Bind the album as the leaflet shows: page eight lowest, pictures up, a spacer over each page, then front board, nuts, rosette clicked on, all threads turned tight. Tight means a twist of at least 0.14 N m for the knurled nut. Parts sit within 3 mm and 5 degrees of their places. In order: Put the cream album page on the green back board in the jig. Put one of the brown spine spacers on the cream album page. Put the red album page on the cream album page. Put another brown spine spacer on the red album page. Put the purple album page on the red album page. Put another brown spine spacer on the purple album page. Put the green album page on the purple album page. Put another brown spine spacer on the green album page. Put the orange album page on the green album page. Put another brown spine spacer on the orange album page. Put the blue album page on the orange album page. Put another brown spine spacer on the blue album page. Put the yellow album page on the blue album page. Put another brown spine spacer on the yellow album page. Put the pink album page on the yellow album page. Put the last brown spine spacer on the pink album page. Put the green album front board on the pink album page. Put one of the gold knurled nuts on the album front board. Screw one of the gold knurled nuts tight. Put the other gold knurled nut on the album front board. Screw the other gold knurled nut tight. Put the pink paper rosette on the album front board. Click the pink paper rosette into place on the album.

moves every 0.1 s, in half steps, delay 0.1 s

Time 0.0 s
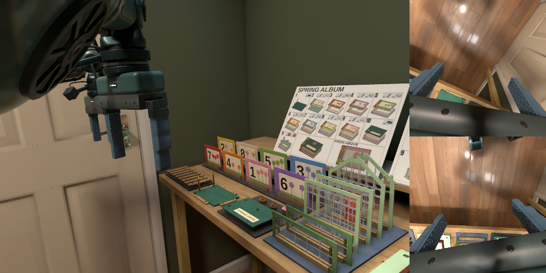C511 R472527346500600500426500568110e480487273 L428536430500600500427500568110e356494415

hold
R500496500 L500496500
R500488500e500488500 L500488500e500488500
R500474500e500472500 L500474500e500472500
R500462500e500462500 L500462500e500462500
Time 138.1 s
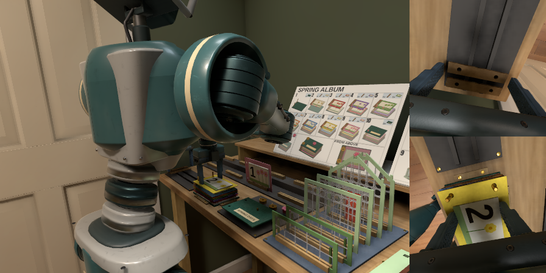C511 R499590484500600501586500552071e546532425 L463597543500600500414500449110e404505515

R500504500500500500515 L500514500
L501506499
L500502500
hold
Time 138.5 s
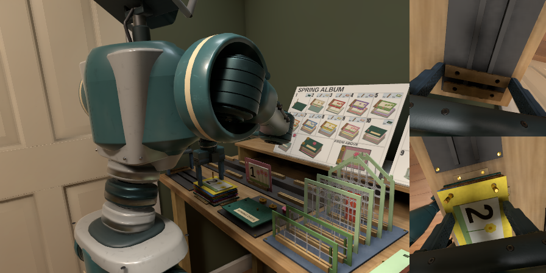C511 R499591484500600501586500552086e546532425 L463600543500600500414500449110e405507515

R500496500 L500500500500500500480
R500480500
R503462497500500500508 L500502500
R519450482501498499500
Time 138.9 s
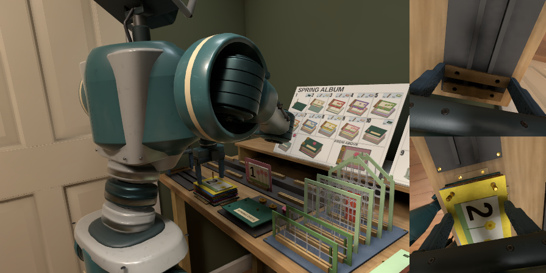C511 R499588484500600501586500552087e546531425 L463600543500600500414500449105e405507515

R536448466500496497500 L500500500
R553454451500494497500 L500484500
R565460440501492499500e572490450 L501466499
R570460434501492499500e573492440 L505450491
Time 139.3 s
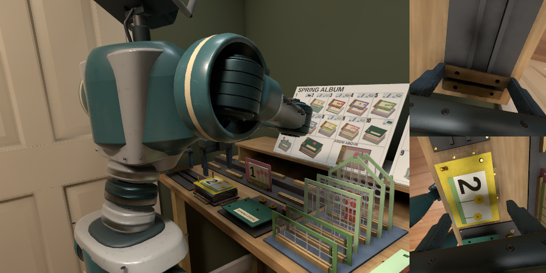C511 R508578475502600502584498555094e556527421 L463597543500600500414500449104e404506515

R570462434499492499500 L512446478
R570462434500492497500 L525460458
R570462434501492499500 L536478439
R570464434501490499500 L543488428
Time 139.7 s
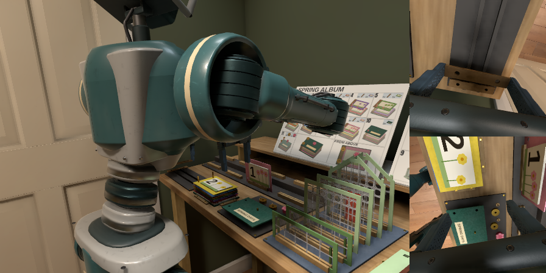C511 R523569460503600503580496560094e571524407 L467588536500600500414500449104e402504514

R570464434500492497500 L546490425e525492511
R569462436500492497500 L544492424e529492513
R569462436499492499500 L544492424e533496514
R570462434500492497500 L544492424e539498514
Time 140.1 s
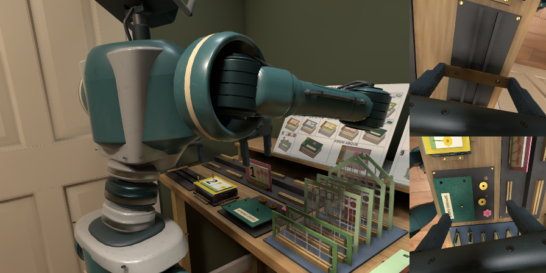C511 R538561446504600505576494565094e583519389 L476586520500600500414500449104e407502516

R569462436501492499500 L546492425e547496513
R566464436501492499500 L544492427500498500500e550498513
R562468440500492497500 L540492431
R550474454 L531494445
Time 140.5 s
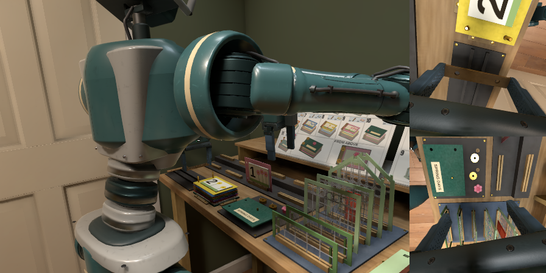C511 R553552431505600506572492569094e589513368 L486584503499600500414500448104e417502519

R535480470499496499500 L522496461
R518490484 L513498479499500499500
R505498494500500500500
R500500500 L500500500
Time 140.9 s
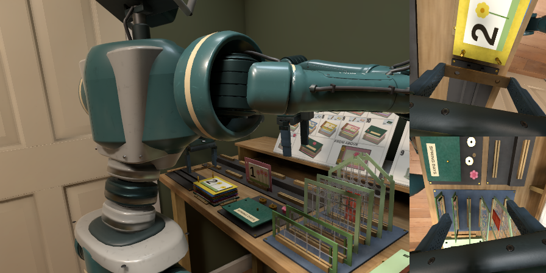C511 R560549425506600506570491571094e589510356 L490583496500600500414500448104e424502520

hold
L501502499
Re501500499 L508506485e517496502
L514508475
L514506475
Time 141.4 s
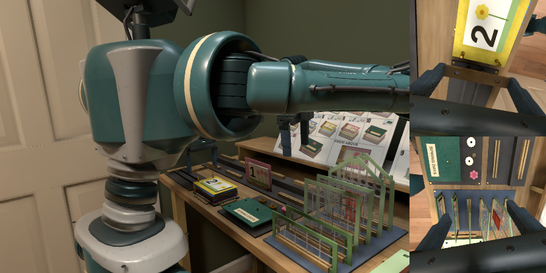C511 R559549426506600506570491571094e589510356 L491584495500600500414500448104e426502520

L510506482
L505508491
L501510499
L500514500
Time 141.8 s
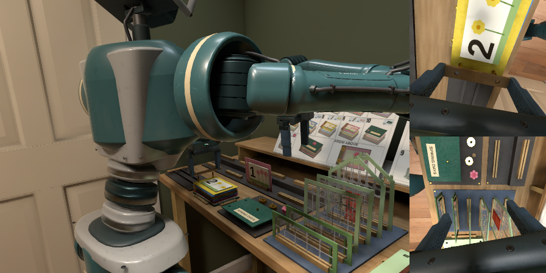C511 R560549426506600506570491571094e589510356 L493585491500600500414500448104e430503520

L500516500
L500510500
hold
hold
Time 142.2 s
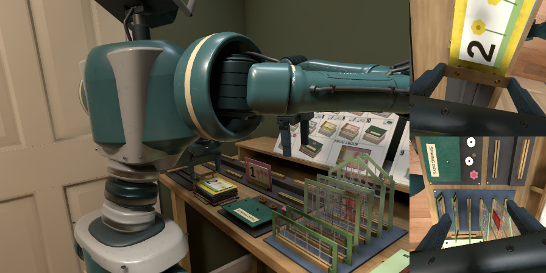C511 R560549426506600506570491571094e589510356 L493588491500600500414500448104e431504520

L500510500
L500522500
L500522500
L500516500
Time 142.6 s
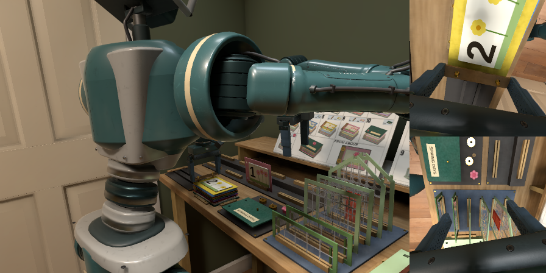C511 R559549426506600506570491571094e589510356 L493590491500600500414500448104e431506520

L500510500
L500504500500500500510
L500502500500500500500
hold
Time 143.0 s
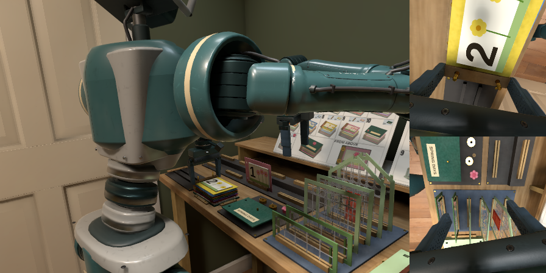C511 R559549426506600506570491571094e589510356 L493592491500600500414500448108e432507520

hold
L500496500
L500482500
L500466500500500500460
